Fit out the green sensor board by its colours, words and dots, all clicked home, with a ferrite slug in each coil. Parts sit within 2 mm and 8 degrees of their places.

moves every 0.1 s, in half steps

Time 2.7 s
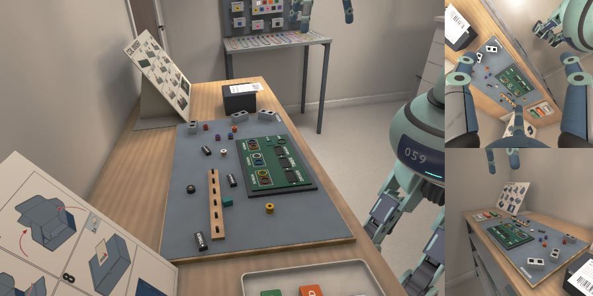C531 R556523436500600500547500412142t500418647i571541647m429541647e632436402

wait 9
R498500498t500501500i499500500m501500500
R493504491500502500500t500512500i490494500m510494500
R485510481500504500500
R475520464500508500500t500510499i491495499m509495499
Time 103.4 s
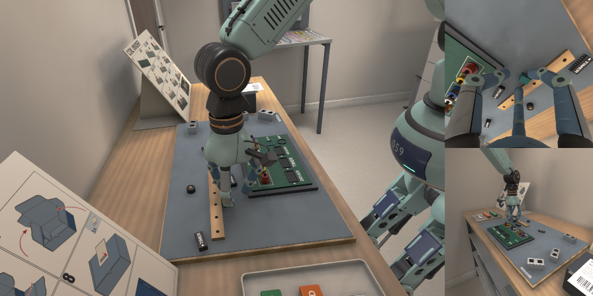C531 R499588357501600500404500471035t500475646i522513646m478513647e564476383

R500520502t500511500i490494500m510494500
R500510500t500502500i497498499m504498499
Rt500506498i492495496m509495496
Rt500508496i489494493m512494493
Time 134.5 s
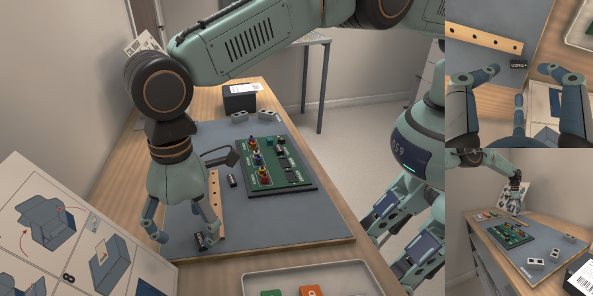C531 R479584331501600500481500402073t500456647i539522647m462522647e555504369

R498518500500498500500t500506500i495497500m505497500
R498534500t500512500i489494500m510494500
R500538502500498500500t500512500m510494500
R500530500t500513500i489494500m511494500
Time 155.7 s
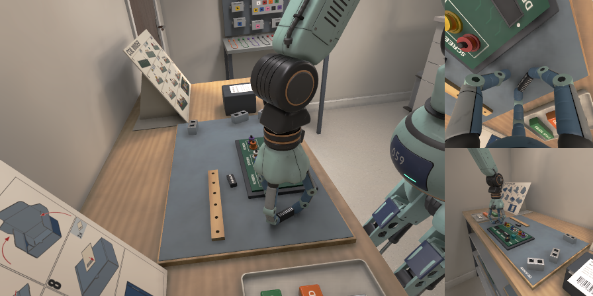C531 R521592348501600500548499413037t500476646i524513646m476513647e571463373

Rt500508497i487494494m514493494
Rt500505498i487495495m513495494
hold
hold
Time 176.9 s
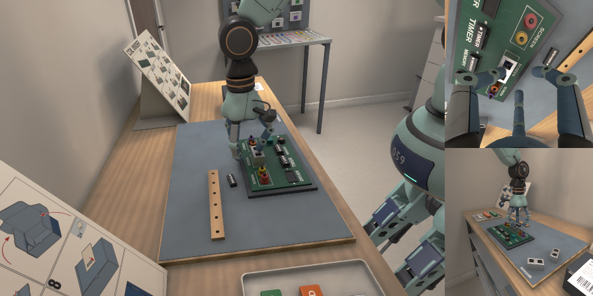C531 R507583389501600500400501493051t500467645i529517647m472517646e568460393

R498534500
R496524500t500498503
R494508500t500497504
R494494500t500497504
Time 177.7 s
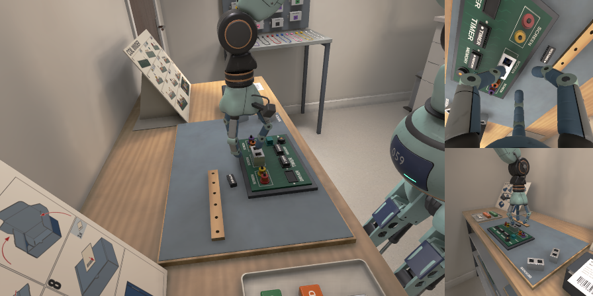C531 R507580389501600500400501493052t500466648i529517647m472517646e570459393

hold
hold
R499498514500506500500t500492500i507504500m492504500
R500494532500516500500
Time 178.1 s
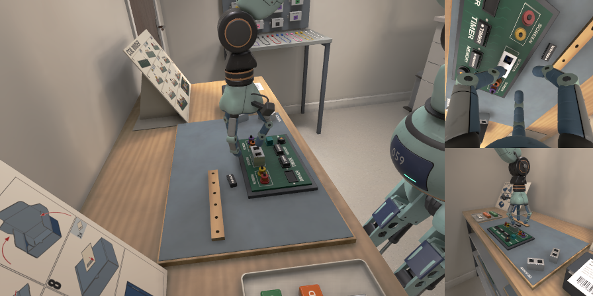C531 R507579391500600500400500496058t500463646i532519647m468519646e571458394

R500494554500526500500t500493500
R498498574502534500500
R497500588502540500500
R499500594500544500500
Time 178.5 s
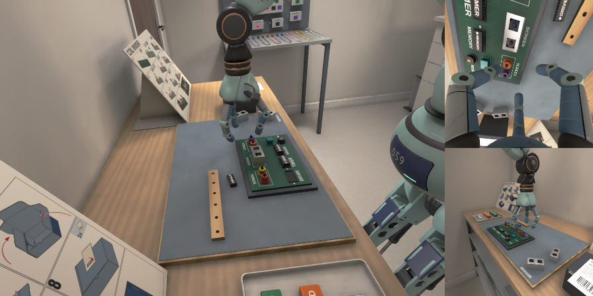C531 R506579405500600500402500519067t500458646i536521647m464521646e571458400

R499500594500544500500
R499500592500544500500
R499502592502544500500
R499502594502544500500
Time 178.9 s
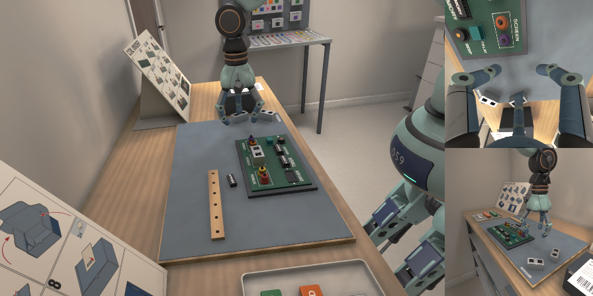C531 R506579426500600500414501551068t500458646i536521647m464521646e570460409

R499502596502544500500
R499504594500544500500
R499510588500542500500
R498514578502538500500
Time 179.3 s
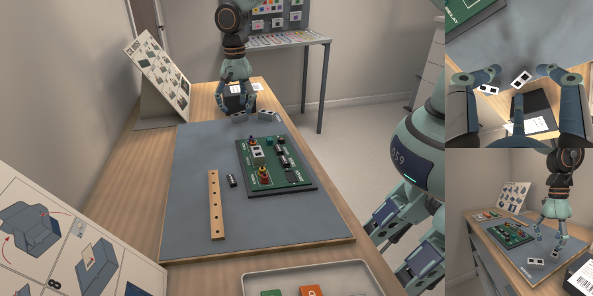C531 R506580447500600499436501577068t500458646i536521647m464521646e568464419

R500520554502528500500
R500522526502518500500
R499516510
R498504502500502500500
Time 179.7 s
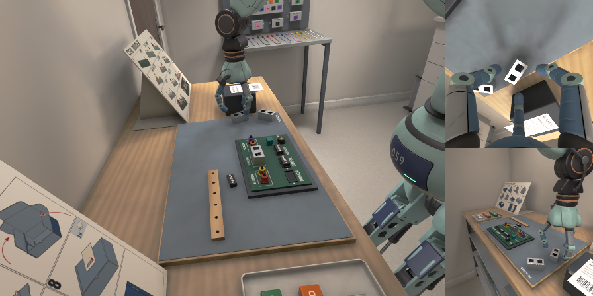C531 R506584454501600500448500586068t500458646i536521647m464521646e566467423

hold
hold
R500514498500502500500t500506500i495497500m505497500
R500528498500506500500t500512500i490494500m510494500
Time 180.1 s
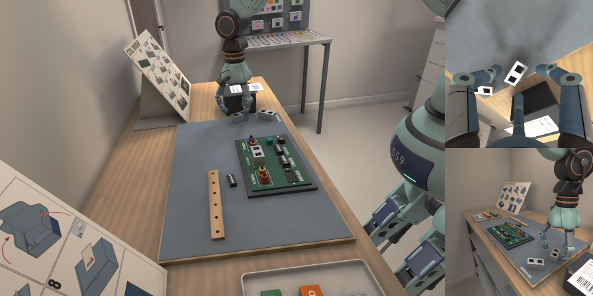C531 R506586454501600499450501586063t500461647i534520647m466520646e566468424

R500530500t500512500i489494500m510494500
R500524500t500512500i489494500m510494500
R502516498t500512500i489494500m510494500
R500510500t500512500i489494500m510494500
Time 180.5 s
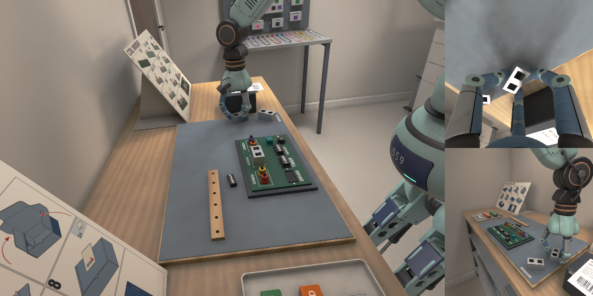C531 R506590454501600500451501587035t500475647i521513647m477513647e564471425

Rt500501500i499499500
Rt500504497i496496497m503497497
Rt500509495i492492494m507494495
Rt500513494i488491493m509492493
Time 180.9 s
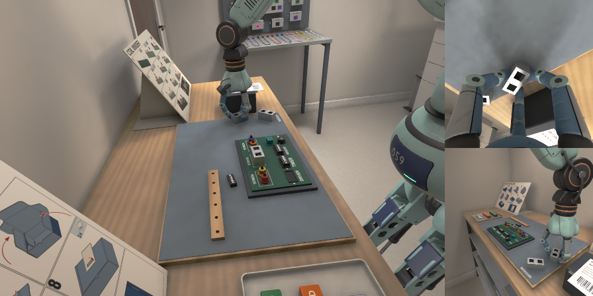C531 R506591454501600499451501587030t500475646i518512646m481512645e564471425

R500498498t500512495i491491495m508492495
R500482498i492492496m508493496
R501466492t500511496
R505458466502494500500
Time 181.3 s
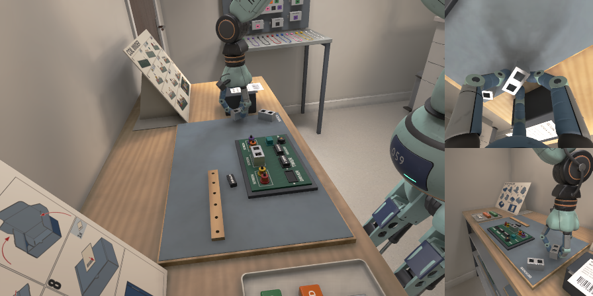C531 R506587453500600500451501587027t500475646i515512645m484512644e565469424

R509454437502484500500
R511464411500474500500
R512478397498464500500
R510488392498458498500
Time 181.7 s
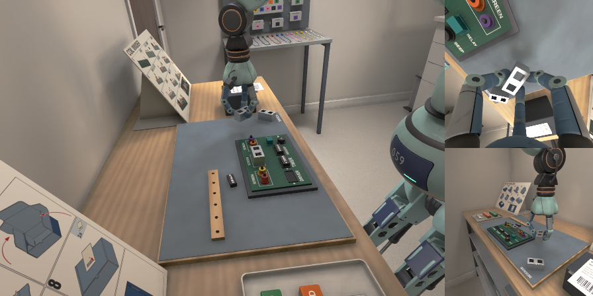C531 R508579433500600500432500574026t500475646i515512645m485512644e570461414

R513492391500454498500m504494498
R513496391500454500500
R512496393498454500500
R512498395498454500500
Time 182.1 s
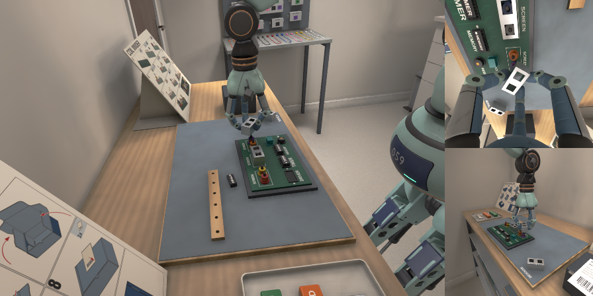C531 R511578409500600501411500546026t500475646i515512645m485512644e573456403

R513498391498454500500i494492496m505493497
R513498391498454500500
R512500393498454500500
R512502401498458498500
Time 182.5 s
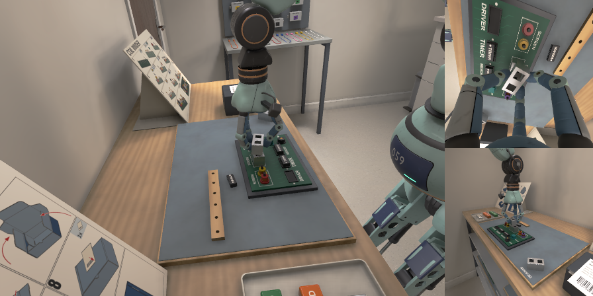C531 R514578385500600500401500512026t500475646i515512645m485512644e575455393

R511502409498462498500
R507504430498470500500
R506506454500480500500
R502504480500490500500
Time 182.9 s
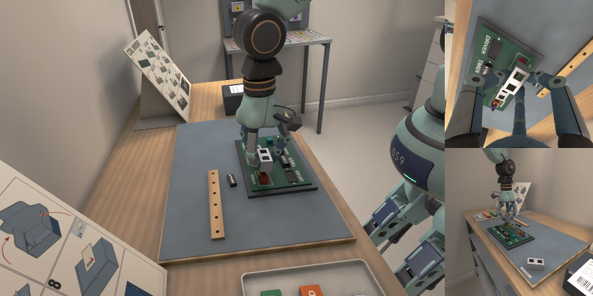C531 R515579372501600501400501492026t500475646i515512645m485512644e575455386

Rt500512495i494491496m504492497
R500500500
hold
R500502500
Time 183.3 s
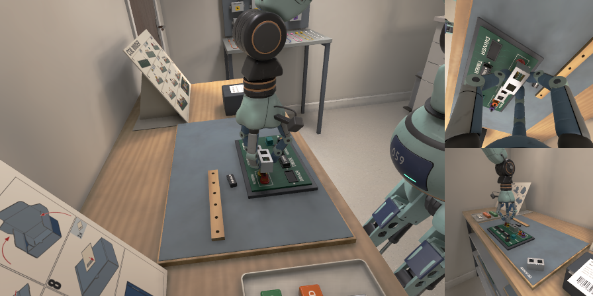C531 R515579372500600500400501492026t500475646i515512645m484511644e575456386

R498510500
R498520500
R500528500
R500530500
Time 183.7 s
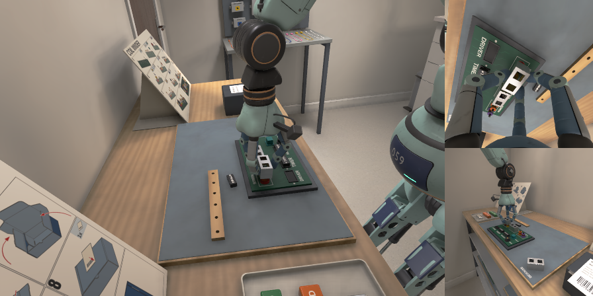C531 R515583372501600500400501492026t500475646i515512645m484511644e573457386

R500524500i495490496
R500516500
R500508500
hold
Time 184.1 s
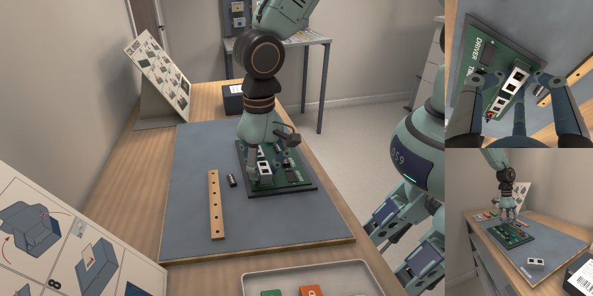C531 R515587372500600500400501492026t500475646i515511645m484511644e571459385

hold
Rt500509497i496494497m503495498
Rt500503499i499497499m501498499
Rt500499500i501500500m499500500
Rt500497500i503501500m497501500
Rt500495500i505502500m495502500
Rt500491500i512504501m489504501
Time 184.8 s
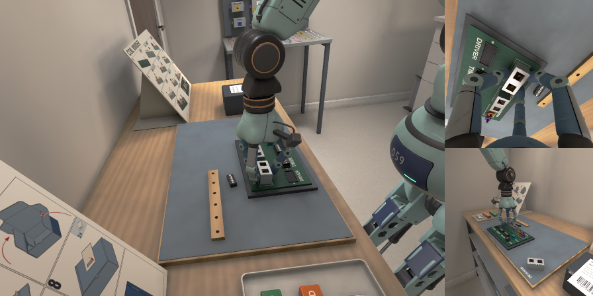C531 R515587372500600500400501492030t500473647i516513645m483513644e571459385

Rt500495500i515505502m487505502
Ri510503502m491503502
R500498500i504501501m496501501
R500482500
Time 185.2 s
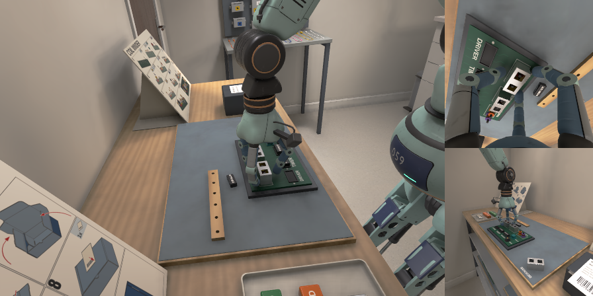C531 R515587372501600500400501492052t500467647i529517647m471517646e571459385

R498468500
R490470499
R482482499
R472494498
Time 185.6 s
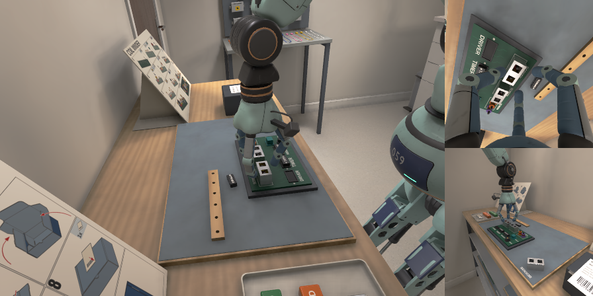C531 R513581372500600500400500492051t500467647i529517647m471517646e573457386

R468504498
R480514498
R494520500
R500526500
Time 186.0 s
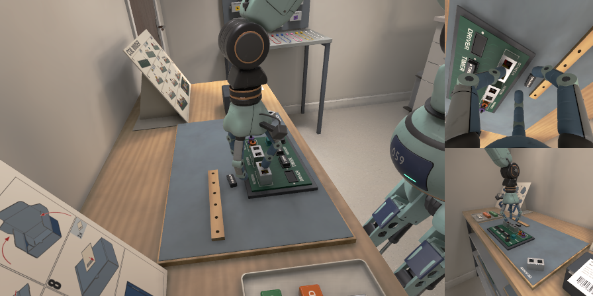C531 R509582371501600500400501492051t500467646i529517647m471517646e570460385

R500534500
R498534500
Rt500497503
R496516500t500496504
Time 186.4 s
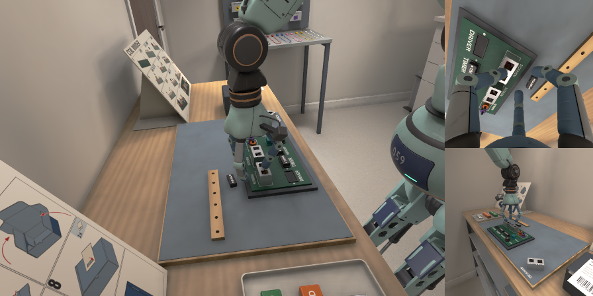C531 R509583371503600500400503492050t500469644i529517647m471517646e568461385

R494500500
R496488500t500496504
R498480500
R500484500t500499500
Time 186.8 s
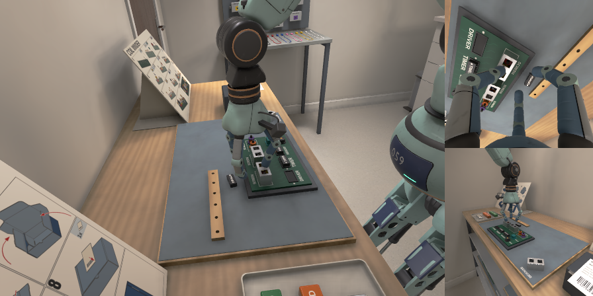C531 R508581371501600500400501492052t500465648i529517647m471517646e570460386

R500494500t500501498
Rt500502498
hold
R500498500t500507500i495497500m505497500
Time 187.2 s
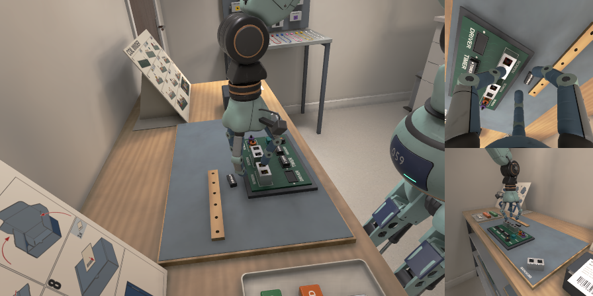C531 R508580371501600500400501492051t500467646i529517647m471517646e571459386

R494496502498504500500t500512500i490494500m510494500
R486494505498510500500t500511500i490494500m510494500
R471496512500516500500t500504498i494496498m506497498
R459500517500522500500t500516493i480488489m520489490
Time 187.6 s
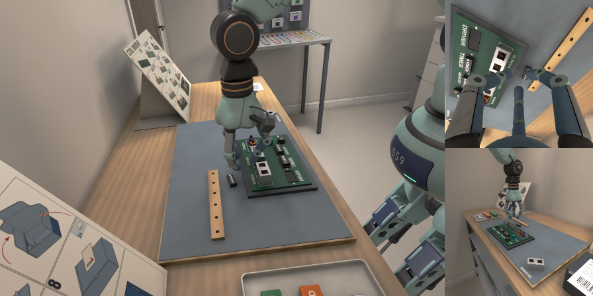C531 R504579373501600499400501501028t500478645i519511646m481511645e570460386

R459512517500524500500t500505499i494496498m506497498
R463522515500524500500t500514494i483490491m517490491
R479524508500518502500t500493504i508505505m492504505
R494520504502512502500i509505505m491505505
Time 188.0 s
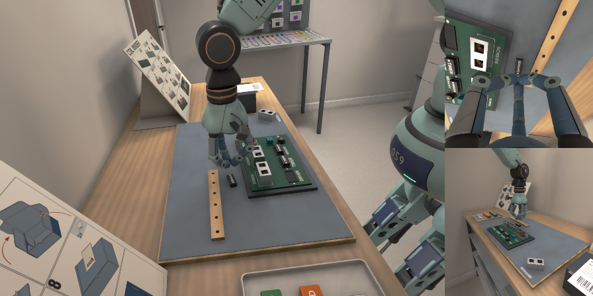C531 R497583376500600499401500516009t500486644i510505642m490505642e564465387

R500510500
R500504498500502500500
hold
hold
R502514502500512500500
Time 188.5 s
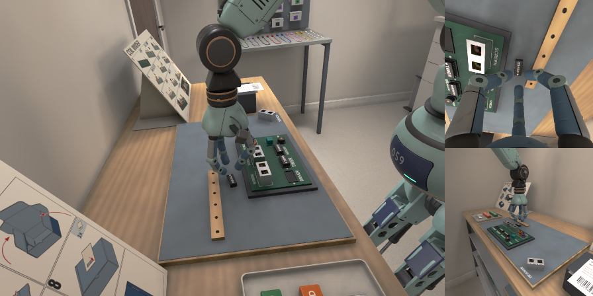C531 R497584375500600500402500518025t500480647i518510646m482510646e563466387

R502528502500522500500
R502530500
R500524500500504500500
R500520500
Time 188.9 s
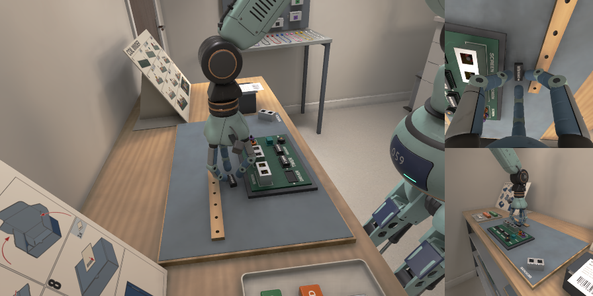C531 R498589376500600500404500528025t500480647i518510646m482510646e561469387

R500518500
R500512500
R500506500
hold
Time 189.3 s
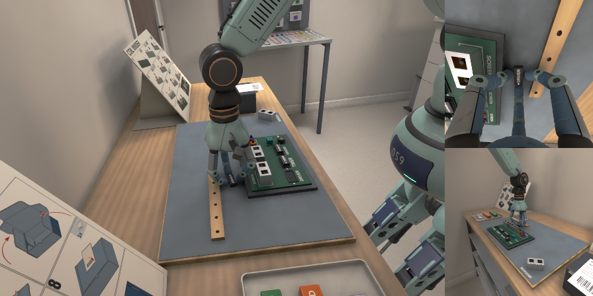C531 R497592376500600500404500528025t500480647i518510646m482510646e560470387

R500502500
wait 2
Rt500505500i496498500m504498500
hold
Rt500505500i496498500
